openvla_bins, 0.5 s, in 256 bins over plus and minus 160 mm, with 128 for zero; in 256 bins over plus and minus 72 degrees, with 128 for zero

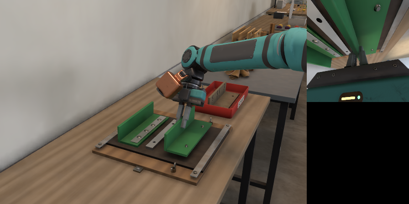R 91 73 1065, -25 96 -10, 89 19 -42, 9. Camera 1402, 1 -92 -39

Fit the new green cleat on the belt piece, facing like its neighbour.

128 136 131 128 128 128 0
